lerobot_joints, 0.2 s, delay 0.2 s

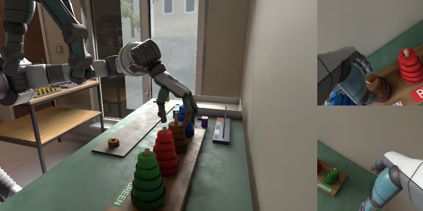R joints 136 46 -61 96 73 -101 44, 785 -230 1214, 0 0 -100, 100 0 0, 119, tips 21 -14 152, 30 130 154, 6 130 155. L joints 130 45 -82 95 66 -76 50, 879 188 987, 0 0 -100, -100 2 0, 60, tips 21 -17 153, 30 -96 154, 5 -98 155. Torso joints 287. Base. Camera 1054 -468 1246, -32 90 -29, 94 33 -1
{"right_j1.pos": 136.3, "right_j2.pos": 45.6, "right_j3.pos": -60.9, "right_j4.pos": 96.4, "right_j5.pos": 72.7, "right_j6.pos": -101.0, "right_j7.pos": 44.5, "right_grip.pos": 100, "right_thumb_x.pos": 21.3, "right_thumb_y.pos": -13.6, "right_thumb_z.pos": 151.9, "right_index_x.pos": 29.9, "right_index_y.pos": 129.6, "right_index_z.pos": 153.6, "right_middle_x.pos": 5.7, "right_middle_y.pos": 130.3, "right_middle_z.pos": 154.5, "left_j1.pos": 130.3, "left_j2.pos": 44.9, "left_j3.pos": -82.4, "left_j4.pos": 94.8, "left_j5.pos": 66.2, "left_j6.pos": -76.1, "left_j7.pos": 50.3, "left_grip.pos": 50, "left_thumb_x.pos": 20.8, "left_thumb_y.pos": -16.7, "left_thumb_z.pos": 153.1, "left_index_x.pos": 30.2, "left_index_y.pos": -96.1, "left_index_z.pos": 154.3, "left_middle_x.pos": 5.2, "left_middle_y.pos": -98.0, "left_middle_z.pos": 154.7, "t1.pos": 287.0, "forward.pos": 0.0, "left.pos": 0.0, "turn_left.pos": 0.0}

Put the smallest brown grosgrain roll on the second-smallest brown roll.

{"right_j1.pos": 136.2, "right_j2.pos": 45.5, "right_j3.pos": -61.0, "right_j4.pos": 96.4, "right_j5.pos": 72.6, "right_j6.pos": -100.9, "right_j7.pos": 44.5, "right_grip.pos": 100, "right_thumb_x.pos": 21.2, "right_thumb_y.pos": -13.5, "right_thumb_z.pos": 151.9, "right_index_x.pos": 30.0, "right_index_y.pos": 129.5, "right_index_z.pos": 153.6, "right_middle_x.pos": 5.7, "right_middle_y.pos": 130.2, "right_middle_z.pos": 154.5, "left_j1.pos": 133.9, "left_j2.pos": 47.8, "left_j3.pos": -80.0, "left_j4.pos": 102.5, "left_j5.pos": 69.3, "left_j6.pos": -81.9, "left_j7.pos": 53.2, "left_grip.pos": 63, "left_thumb_x.pos": 20.8, "left_thumb_y.pos": -10.0, "left_thumb_z.pos": 153.1, "left_index_x.pos": 30.2, "left_index_y.pos": -104.3, "left_index_z.pos": 154.2, "left_middle_x.pos": 5.2, "left_middle_y.pos": -106.0, "left_middle_z.pos": 154.7, "t1.pos": 288.2, "forward.pos": 0.0, "left.pos": -0.1, "turn_left.pos": 0.0}
